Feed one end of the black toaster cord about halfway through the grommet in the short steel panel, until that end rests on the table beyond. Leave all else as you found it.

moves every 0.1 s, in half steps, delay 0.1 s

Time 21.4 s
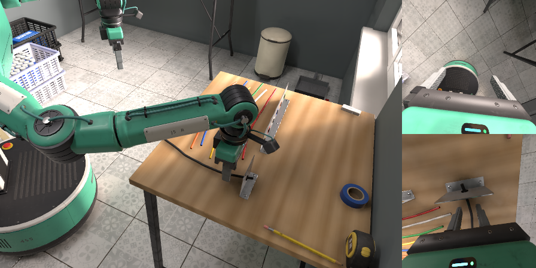C543 R523649374502600499457500410034e430606360 L432634491500600500533500406110e395589576

R450510526
R467506518
R482502509
hold
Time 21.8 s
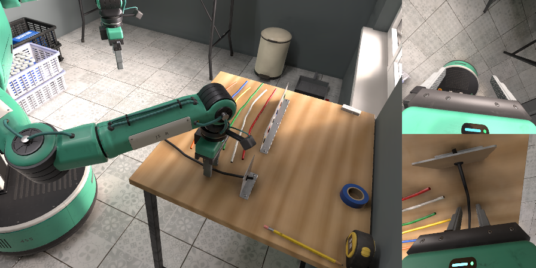C543 R512652379501600500457500410034e423609351 L432634491500600500533500406110e395589576

R497496502
hold
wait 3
R501498502
hold
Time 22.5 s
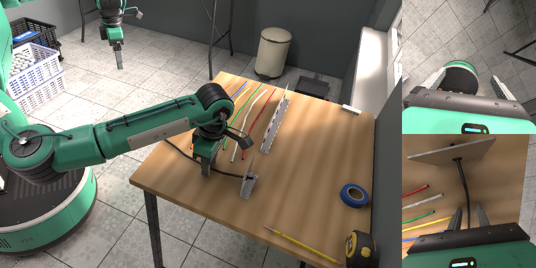C543 R511652379500600500457500410034e423609351 L432634491500600500533500406110e395589576

hold
R497496499
hold
R498496501500500500466
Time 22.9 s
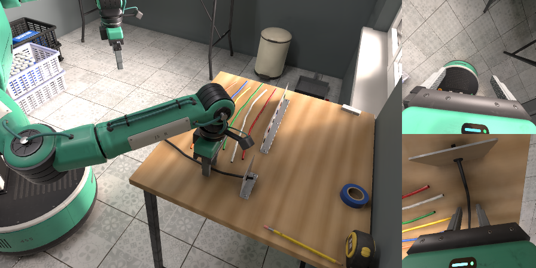C543 R512652379500600500457500410034e423609351 L432634491500600500533500406110e395589576

hold
hold
hold
hold
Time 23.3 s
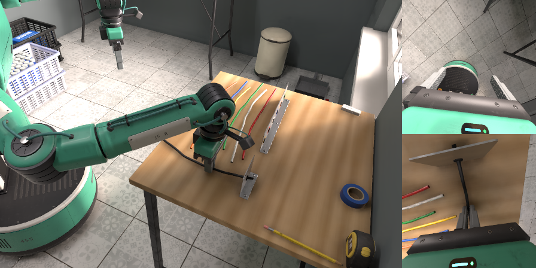C543 R512652379500600500457500410006e423609351 L432634491500600500533500406110e395589576

hold
R502492499
R512482493
R525478487
R538482481
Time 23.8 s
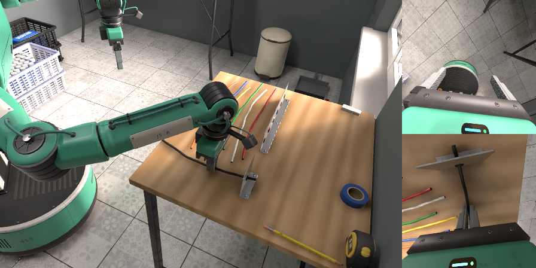C543 R514649378500600500457500410006e424609352 L432634491500600500533500406110e395589576

R546490479
R547492478
R543494478
R538494481
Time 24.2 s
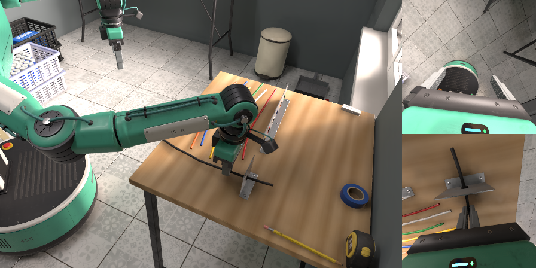C543 R524648373500600501457500410006e431606362 L432634491500600500533500406110e395589576

R525496487
R509496495
hold
hold
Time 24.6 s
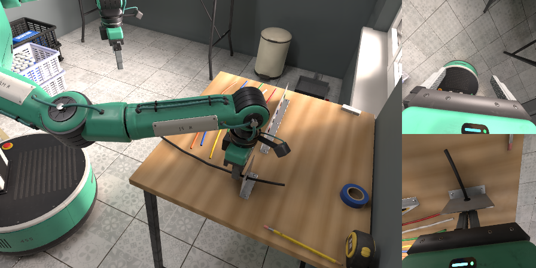C543 R529647371500600500457500410006e436602370 L432634491500600500533500406110e395589576

hold
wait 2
R495496503
hold
hold
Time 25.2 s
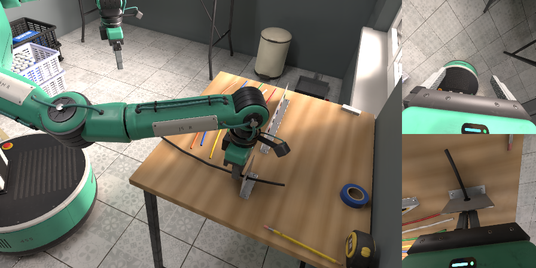C543 R529647371500600500457500410006e436603369 L432634491500600500533500406110e395589576

R496496500
hold
R497496502500500500523
hold
hold
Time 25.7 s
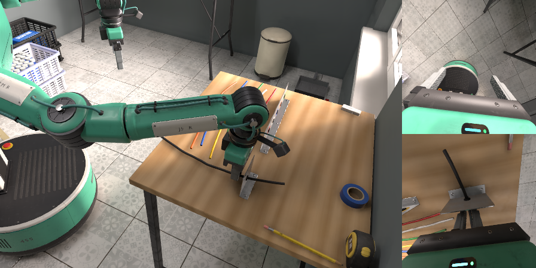C543 R529647371500600500457500410024e436603369 L432634491500600500533500406110e395589576

hold
R496494500500500500521
R497484499497500495500
R497468499495500489500
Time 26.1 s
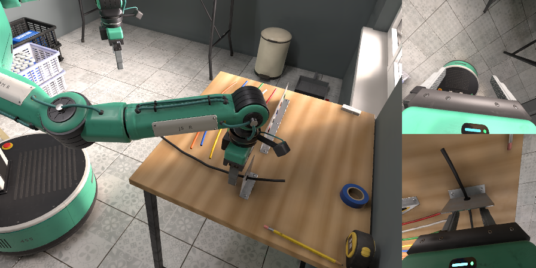C543 R529647371500600500457500410050e436602369 L432634491500600500533500406110e395589576

R497444499491502482500
R502426499488502477500
R511424495487500471500e482480467
R522438489486500469500
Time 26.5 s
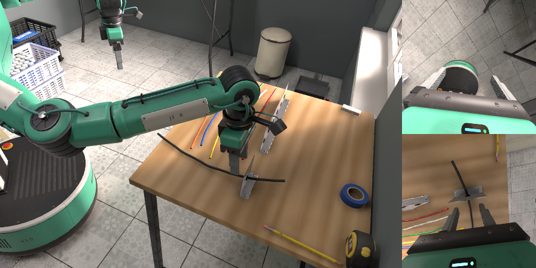C543 R530635371515599492456500410050e431601362 L432634491500600500533500406110e395589576

R539466479486500469500
R553496475486500469500
R549534477485500472500
R536560483486500473500
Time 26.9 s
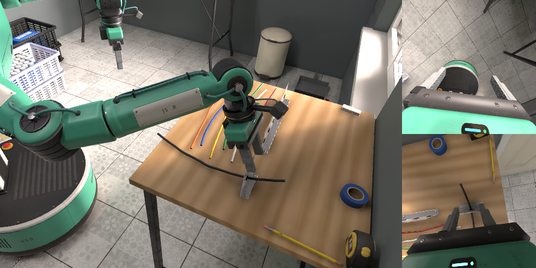C543 R539630366537591482456500410050e429600358 L432634491500600500533500406110e395589576

R523562488489500478500
R514550492494500487500
R509538495498500492500
R507530496
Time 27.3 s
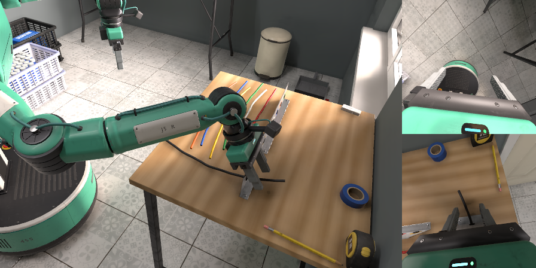C543 R544643363549584476456500410050e427606355 L432634491500600500533500406110e395589576

R503516498500500500500
R500502500
hold
hold
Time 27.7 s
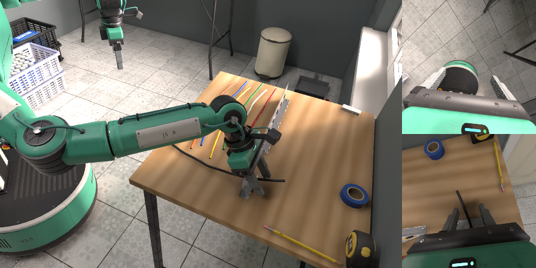C543 R545646363549584476456500410050e427608356 L432634491500600500533500406110e395589576

R498496501500500500460
R498496501500500500460
R497496502500500500460
R497496502500500500478
hold
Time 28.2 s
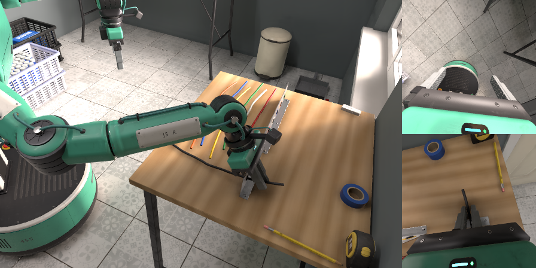C543 R545646363549584476456500410006e427608356 L432634491500600500533500406110e395589576

hold
R506494499499500498500
R520490490498500497500
R536486483496500493500
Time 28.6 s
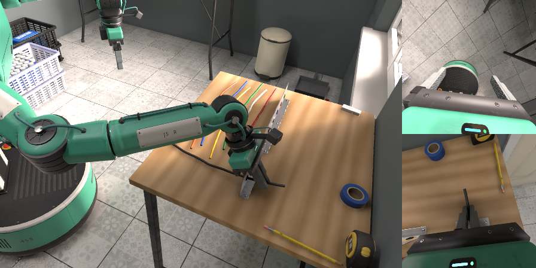C543 R547646362549584476457500410006e428608357 L432634491500600500533500406110e395589576

R553484475496500490500
R561486470493500485500
R564492466490500480500
R556498468489502478500
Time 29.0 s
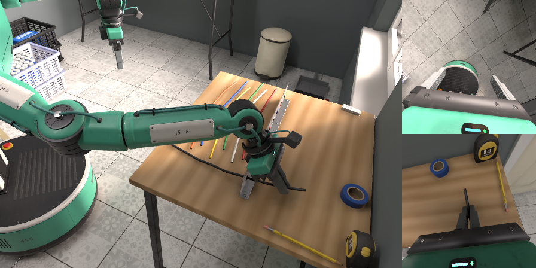C543 R559644356556579474457500410006e434606367 L432634491500600500533500406110e395589576

R542500477491502482500
R524500485493500488500
R507496493
hold
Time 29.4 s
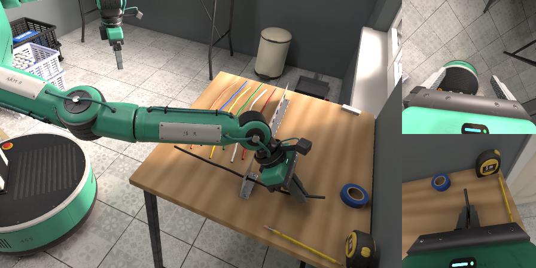C543 R568644352564571469457500410006e439604378 L432634491500600500533500406110e395589576

hold
hold
hold
hold
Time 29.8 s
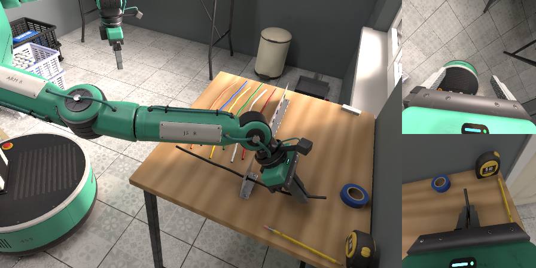C543 R568644351564570469457500410006e440604379 L432634491500600500533500406110e395589576

R490498504
hold
R494496501
hold
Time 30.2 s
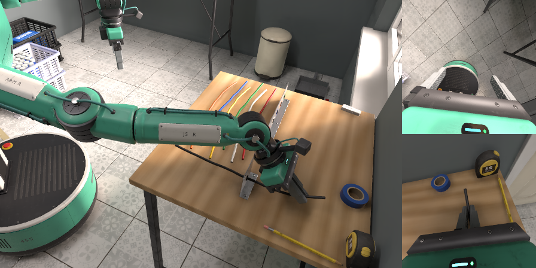C543 R567644352564570469457500410006e439605377 L432634491500600500533500406110e395589576

hold
hold
hold
hold
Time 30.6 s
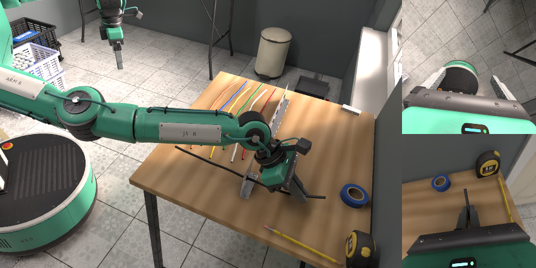C543 R568644352564571469457500410006e439605378 L432634491500600500533500406110e395589576

hold
hold
R494496501499500498518
hold
hold
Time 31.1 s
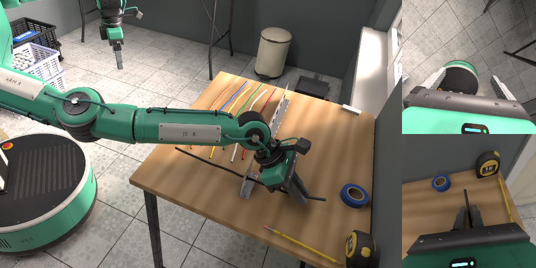C543 R567644352564570469456500410024e439605377 L432634491500600500533500406110e395589576

hold
R493488504500500500526
R490476504
R483456503
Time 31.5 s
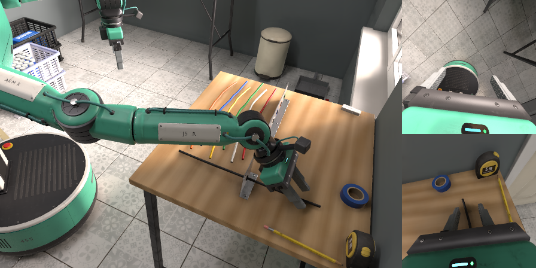C543 R567643352564570469456500410050e439605376 L432634491500600500533500406110e395589576

R473436505
R456422501
R442422498e461478425
R438428494e460478431
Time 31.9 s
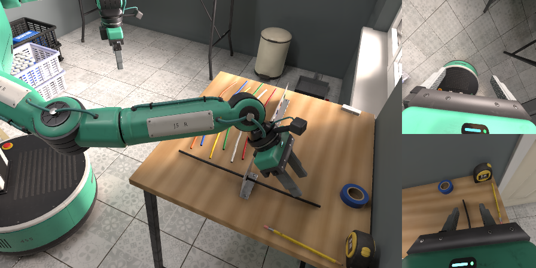C543 R560630352564570469456500410050e433603365 L432634491500600500533500406110e395589576

R438434494
R447444495
R462458495
R478474499
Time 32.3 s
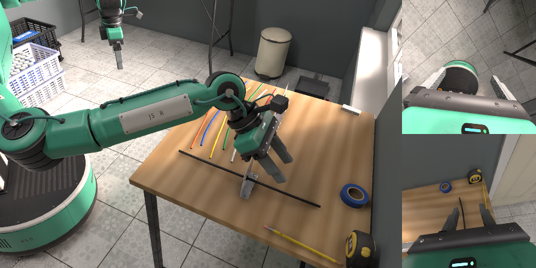C543 R549617351564570469456500410050e424599351 L432634491500600500533500406110e395589576

R489488502
hold
R497498499
hold
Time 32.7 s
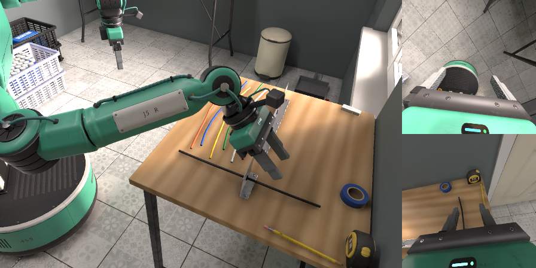C543 R547615350564570469456500410050e423598349 L432634491500600500533500406110e395589576

hold
hold
R500496500
hold
R499496503
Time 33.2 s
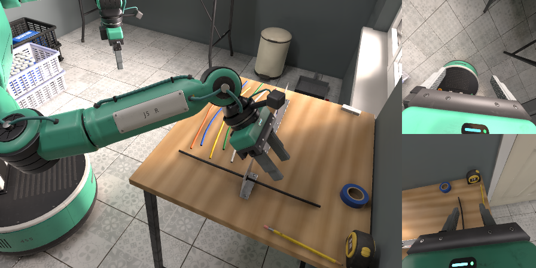C543 R547616350564570469456500410050e423598349 L432634491500600500533500406110e395589576

hold
hold
hold
hold
